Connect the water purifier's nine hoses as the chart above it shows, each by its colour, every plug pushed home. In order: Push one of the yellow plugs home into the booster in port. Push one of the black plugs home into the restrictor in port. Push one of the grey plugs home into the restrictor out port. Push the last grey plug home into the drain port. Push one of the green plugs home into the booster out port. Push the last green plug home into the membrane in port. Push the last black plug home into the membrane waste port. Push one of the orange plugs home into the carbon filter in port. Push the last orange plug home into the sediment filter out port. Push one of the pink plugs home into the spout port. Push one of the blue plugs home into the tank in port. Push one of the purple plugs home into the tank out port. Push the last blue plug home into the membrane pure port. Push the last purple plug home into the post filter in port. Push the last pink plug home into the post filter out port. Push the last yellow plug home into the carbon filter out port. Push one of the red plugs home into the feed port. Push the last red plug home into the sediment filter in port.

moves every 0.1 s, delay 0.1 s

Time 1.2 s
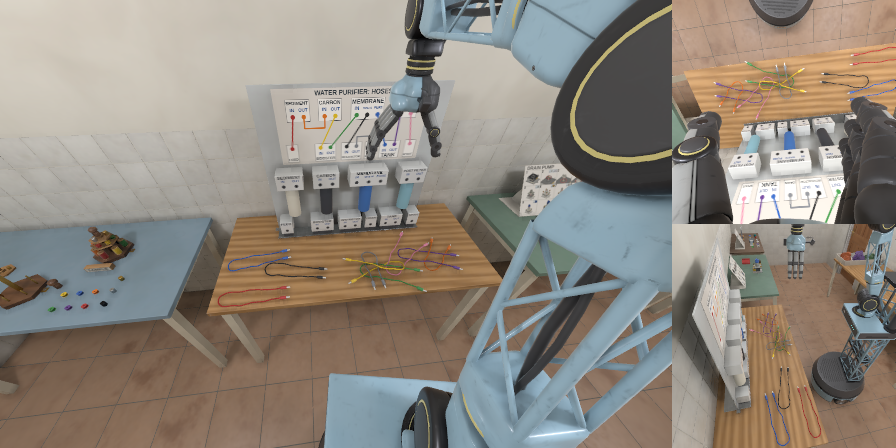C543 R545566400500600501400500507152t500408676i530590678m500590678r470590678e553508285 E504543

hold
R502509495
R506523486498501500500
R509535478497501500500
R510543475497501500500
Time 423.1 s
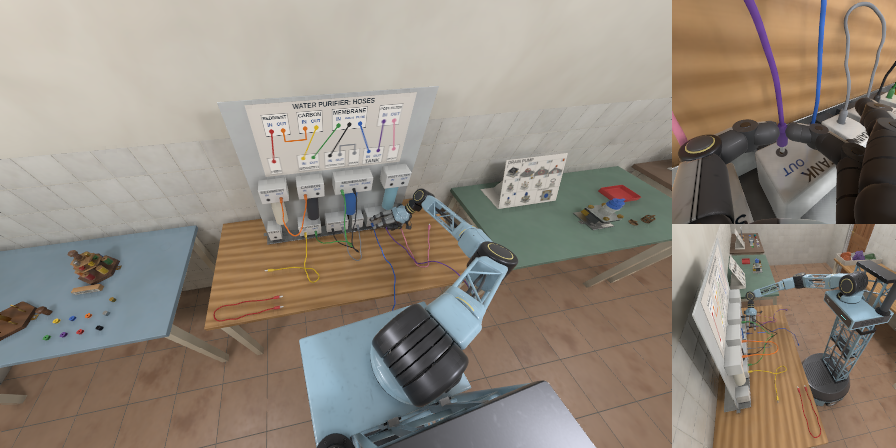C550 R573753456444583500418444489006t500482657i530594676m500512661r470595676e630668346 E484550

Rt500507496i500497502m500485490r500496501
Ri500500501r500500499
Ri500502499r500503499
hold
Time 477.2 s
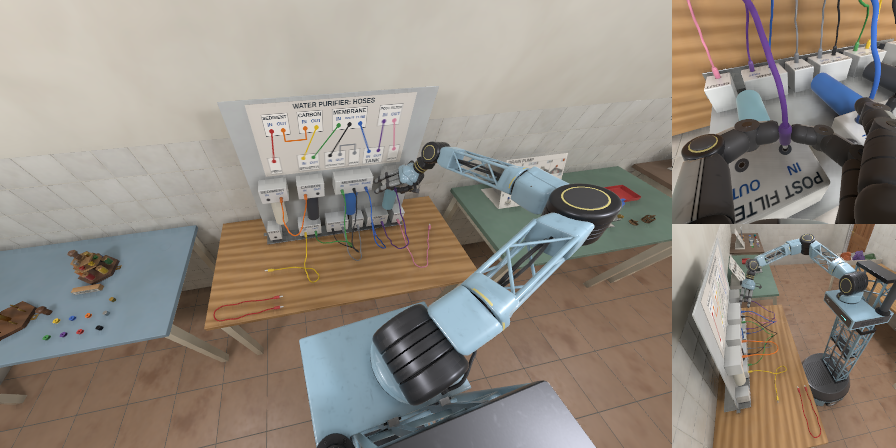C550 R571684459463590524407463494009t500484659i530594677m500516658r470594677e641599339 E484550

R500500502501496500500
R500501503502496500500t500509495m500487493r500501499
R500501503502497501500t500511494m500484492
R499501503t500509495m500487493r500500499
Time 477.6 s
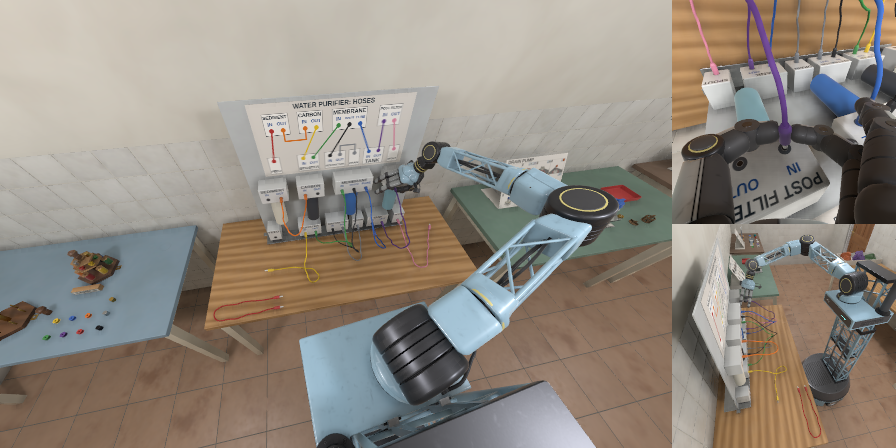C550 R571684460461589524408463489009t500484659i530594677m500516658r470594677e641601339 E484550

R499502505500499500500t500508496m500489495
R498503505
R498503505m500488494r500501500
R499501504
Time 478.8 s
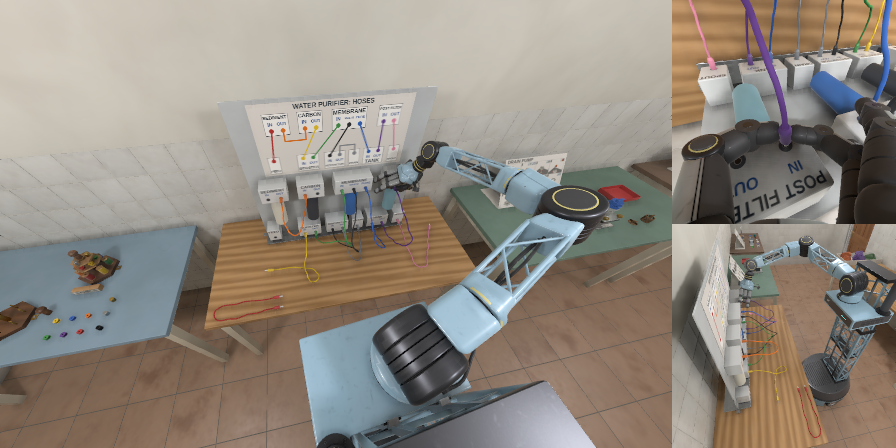C550 R571685464460589524408462487008t500485657i530594677m500516657r470595676e640603342 E484550

hold
hold
hold
R498501503
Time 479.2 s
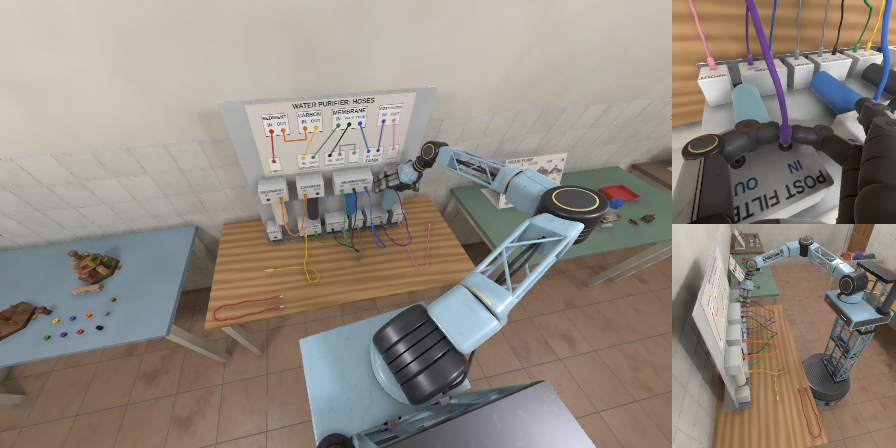C550 R571685464460589524408462488008t500485657i530594677m500516657r470595676e640603342 E484550

R499501499500501500500
R499501499501503500500e504500494
R499500499503505500500e505498492
R499500498504506500500
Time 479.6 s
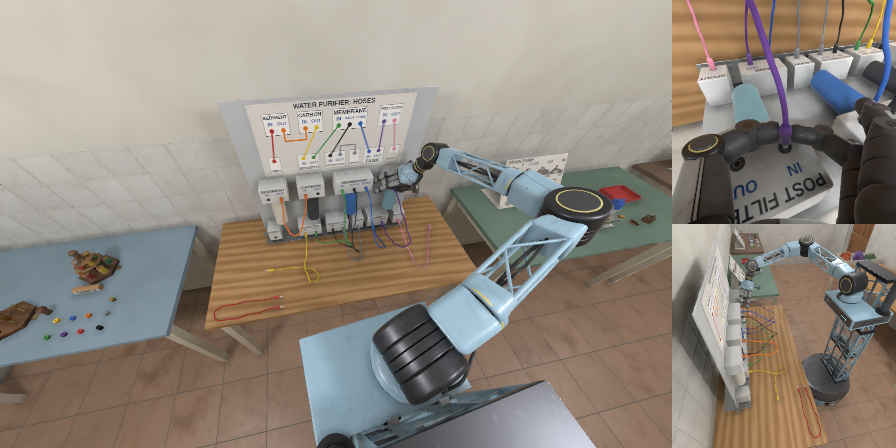C550 R571685462461588526408462490008t500485657i530594677m500516657r470595676e641603340 E484550

R499500498505506500500t500514492i500499500m500480490r500498501
R500500498505505501500t500511494i500497501m500485493r500497502
R501500498503504501500t500508495m500488495
R500500499502503500500t500508496i500499500m500489496r500499500
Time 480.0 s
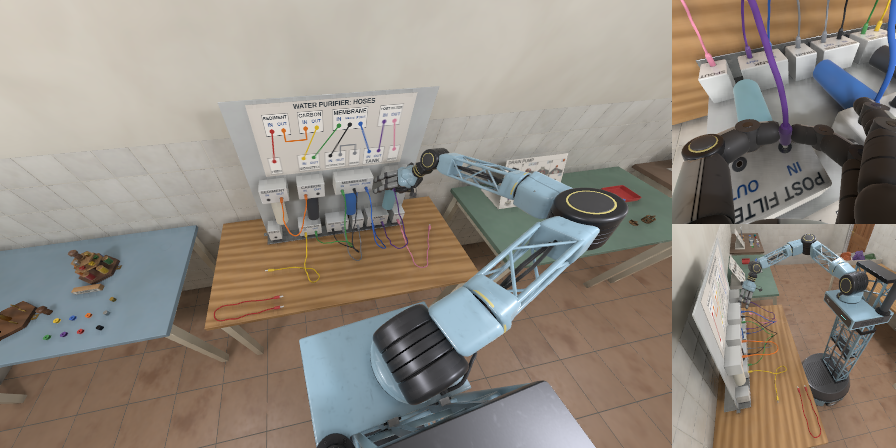C550 R571685462463586535407463494008t500485658i530593677m500516658r470593677e643600336 E484550

R497500500501501500500i500501499r500501499
Ri500502499
hold
hold
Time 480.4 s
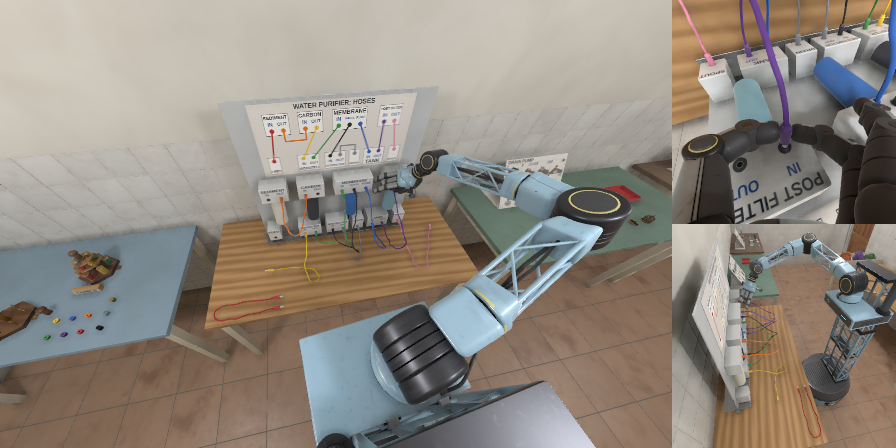C550 R570686462464586537407463496009t500484658i530593677m500517659r470593677e643599335 E484550

hold
hold
hold
hold
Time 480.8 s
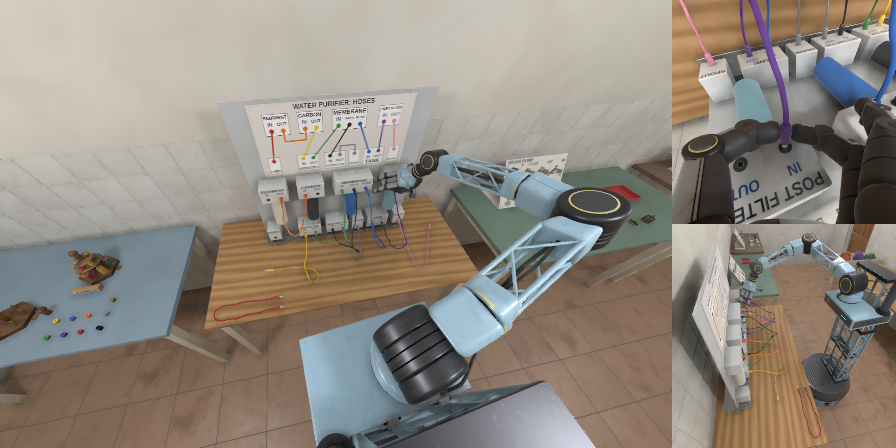C550 R570686462464586537407463496009t500484658i530594677m500517659r470593677e643599335 E484550

hold
R501499500498497500500
R502499500496494499500
R501499501496493499500t500509495i500501500m500487493r500501500
R500499501496493500500t500510494m500484491
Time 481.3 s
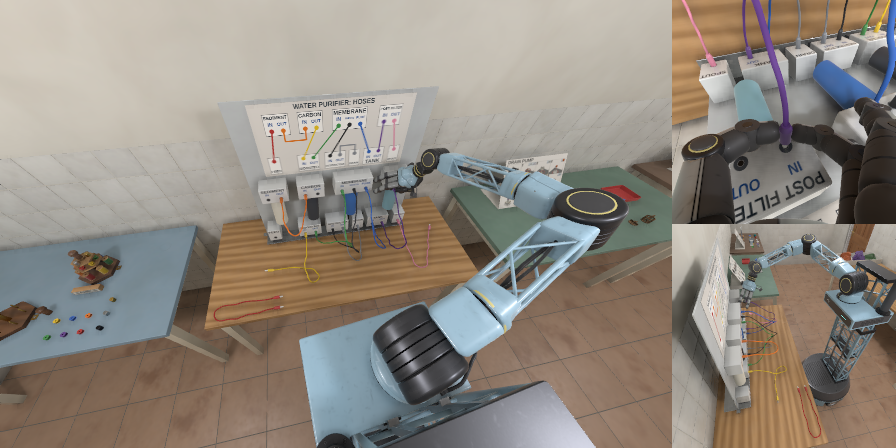C550 R571685462463587533407463493009t500484658i530594677m500517659r470593677e642600336 E484550

R500499501t500512492m500481489
R501500502499499500500t500514491m500479487
R499500502t500513492i500499500m500480488
R499500503t500510495i500496501m500485493r500497501
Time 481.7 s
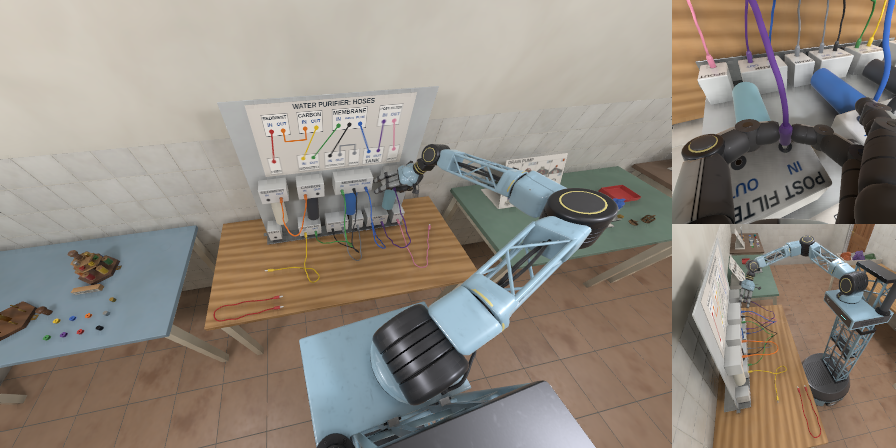C550 R571685462461588527408462488008t500485658i530595676m500516658r470594676e641602339 E484550

R499500503t500507497i500497501m500489495
R499500503t500507496i500499500r500499500
R499499504i500502500m500488494
R499499504t500509495i500502499m500487493r500502499
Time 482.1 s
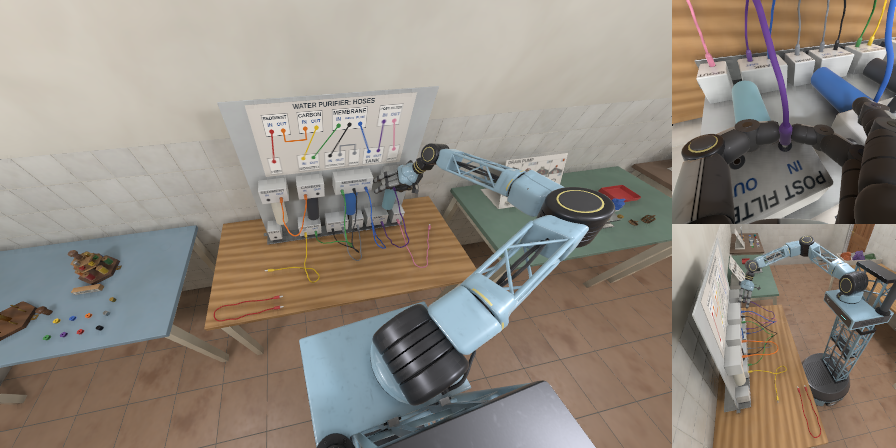C550 R571685463461588527408463488009t500484658i530592677m500517658r470592677e641603340 E484550

R499500504t500510494i500502499m500484491
R499500504t500512493m500481489
R499500504t500514492m500479488
Rt500515491m500477486r500501500
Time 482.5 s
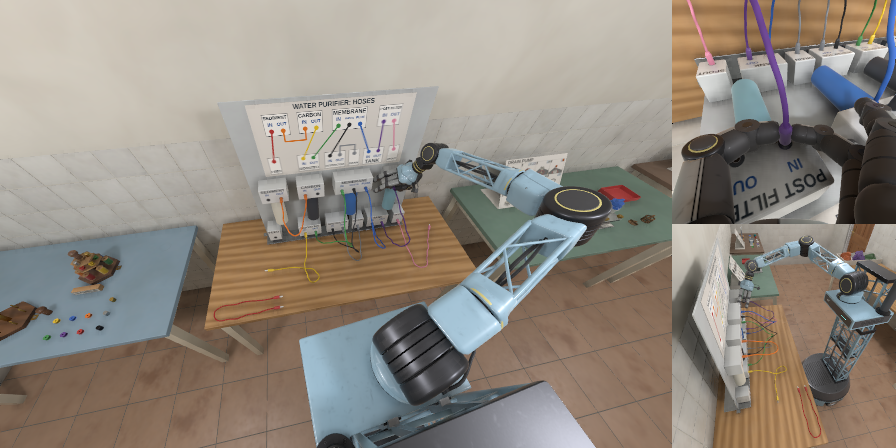C550 R571685465461588527408463488008t500485658i530594676m500516658r470594676e640603341 E484550

Rt500517490m500475484
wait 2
Rt500516490
hold
R500499504
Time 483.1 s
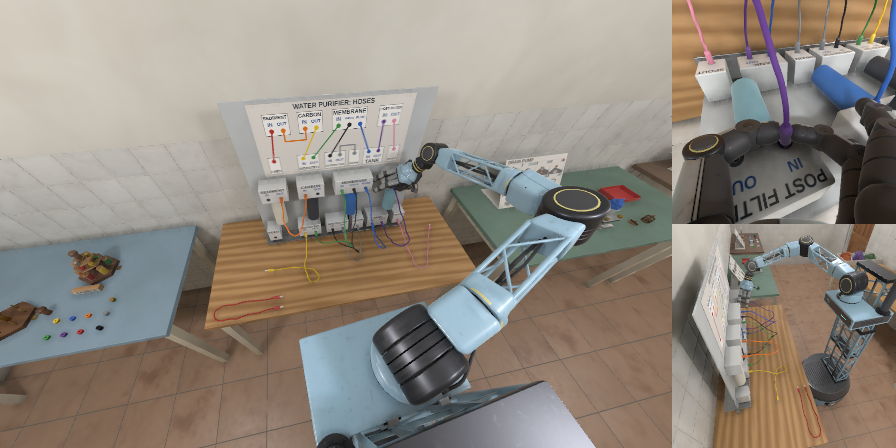C550 R571685465461588527408463488008t500485658i530594676m500516658r470595676e640603341 E484550

R499499508
R498500511
R498499513t500516489m500475486e495505509
R498499513
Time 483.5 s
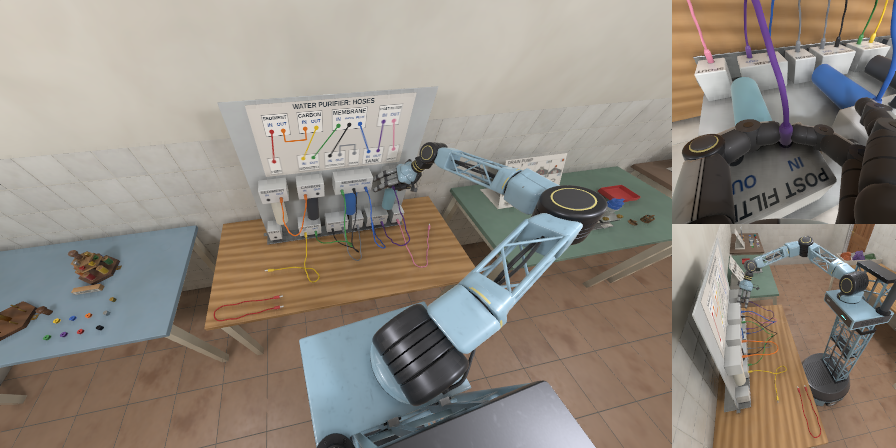C550 R570685467461588527408463488008t500485657i530594676m500516657r470595676e639603343 E484550

hold
hold
hold
hold
hold
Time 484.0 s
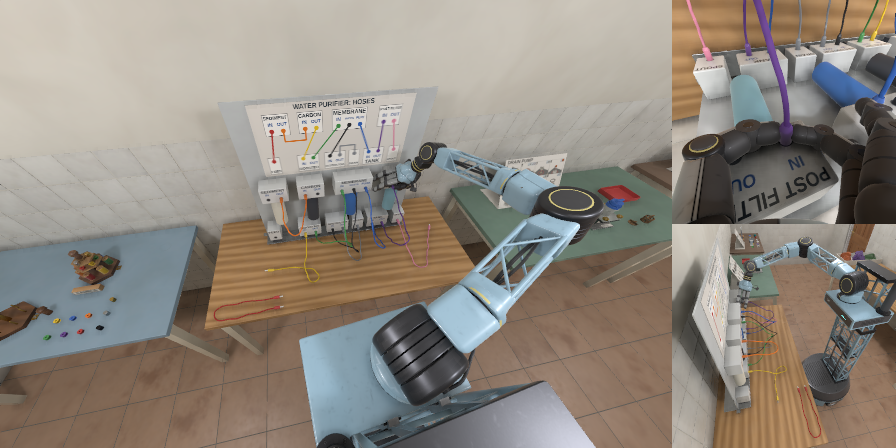C550 R570686468461588528408463488008t500486657i530594676m500517658r470595676e639604343 E484550

R498497504t500510494m500484492
R497497499t500502499m500496499
R498497492t500500499m500499500
R500497484t500500499m500501500
R502498479
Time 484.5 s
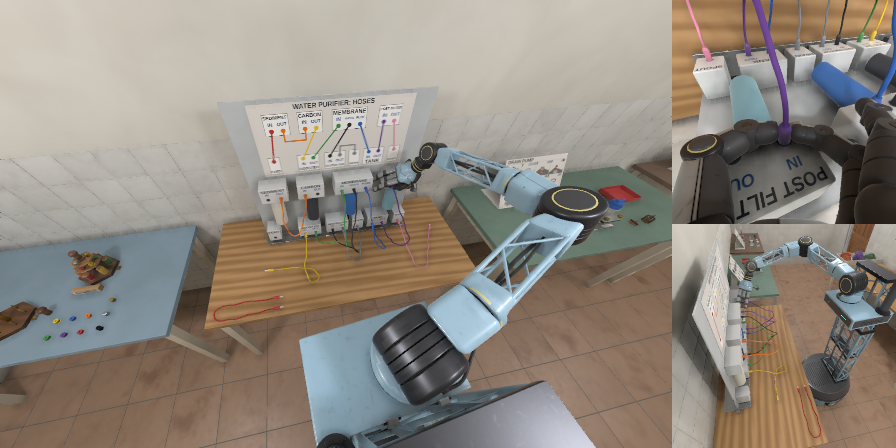C550 R570685466461588528408463488010t500483658i530594676m500516658r470594677e640603341 E484550

R503498479t500501499m500501500e509498485
R502499487t500499499m500502500
Rt500498500i500502499m500501500r500504498
Rt500495501i500515493m500501501r500516491
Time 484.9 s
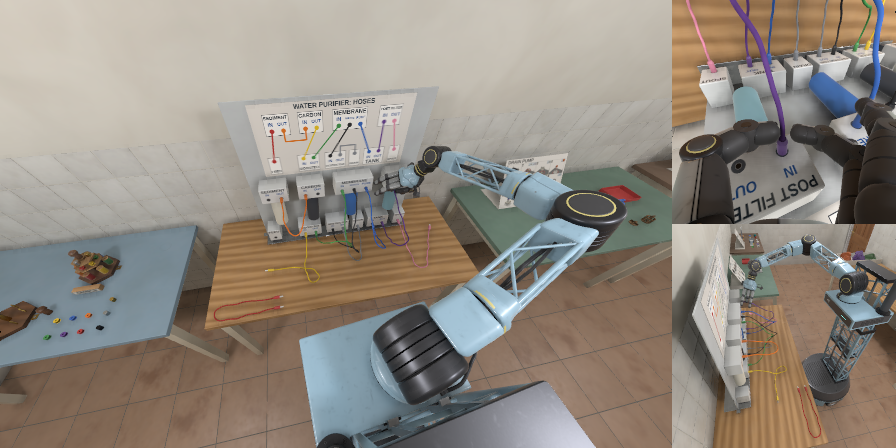C550 R571684458461588528408463489011t500483657i530594676m500518658r470594677e643601336 E484550

Ri500517491m500501501r500520489
Rt500502501i500527482m500500502r500527482
Rt500506500m500497501
Rt500506500m500496501
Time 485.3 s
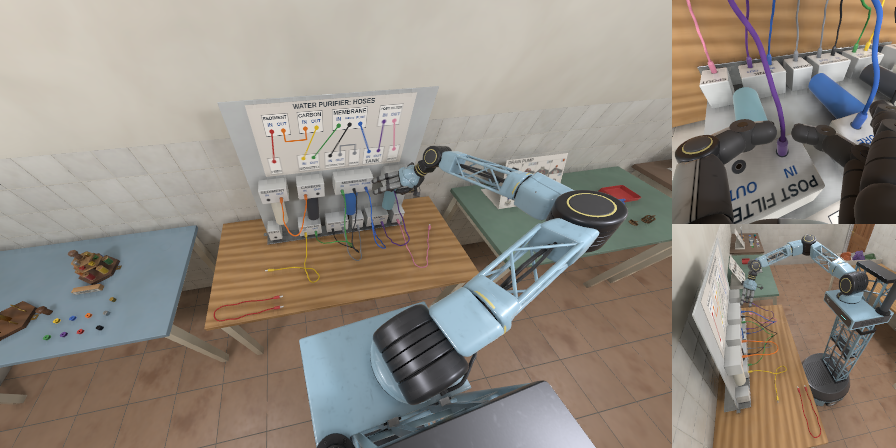C550 R571684458461588527408463488016t500480658i530612667m500519659r470614666e643601336 E484550

Rt500505500m500495500
Rt500503500m500495500
Rt500503500m500495500
Rt500503500m500495500
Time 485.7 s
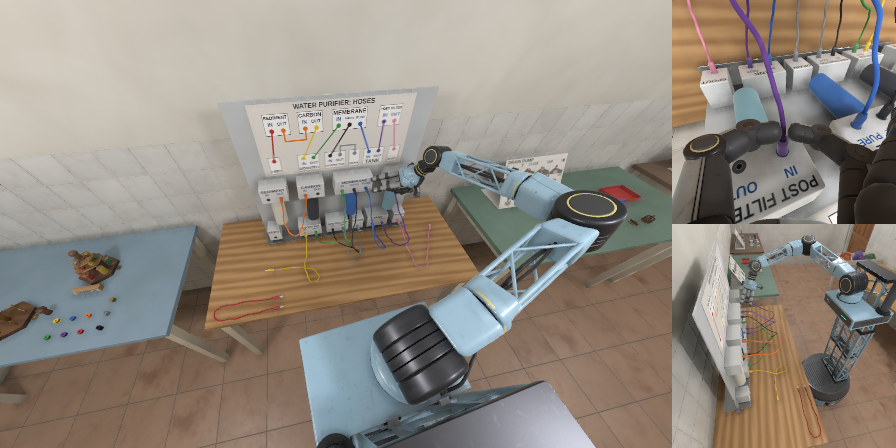C550 R571684458461588527408463488005t500486658i530624657m500514660r470625657e643601336 E484550

R499500500t500504500m500495500
Rt500505499m500494499
Rt500500499m500494499
Rt500504497i500499501m500493496r500499501
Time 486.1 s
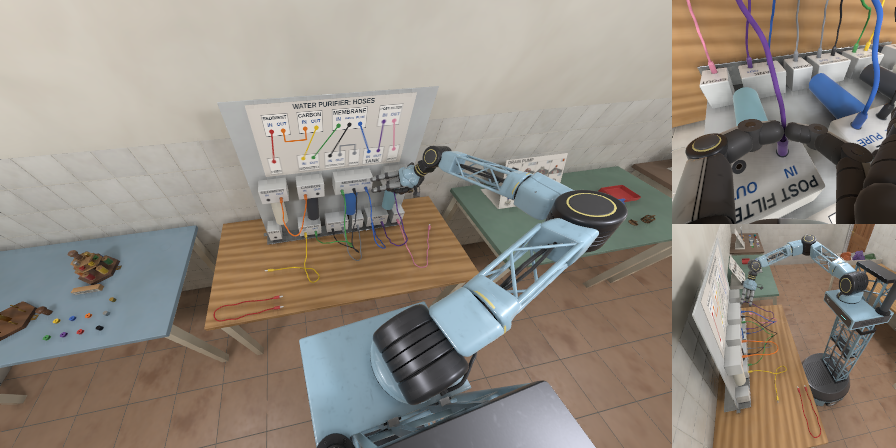C550 R571684458461588527408463488001t500487659i530625657m500511661r470625657e643601336 E484550

Rt500511492i500494505m500482488r500495504
Rt500518488i500493506m500474481r500493506
Rt500519487i500493506m500472479r500493506
Ri500492506r500492506
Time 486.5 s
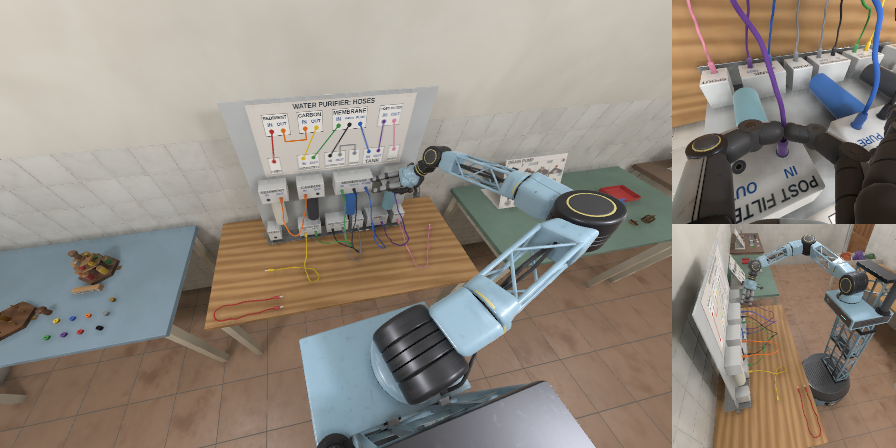C550 R571685458461588527408463488000t500487658i530620661m500509660r470621660e643601336 E484550

Ri500492506r500492506
Ri500492506r500492506
Ri500492505r500492505
Ri500492505r500492505
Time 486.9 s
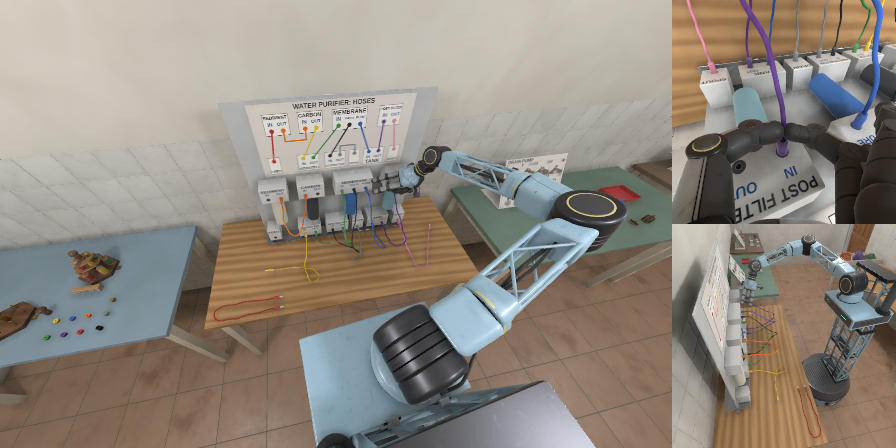C550 R571685458461588527408463488000t500488659i530613667m500509660r470613667e643601336 E484550

R499500504
R498500508i500494503r500494504
R498500511i500495503r500494503
R497500513i500495502r500495502
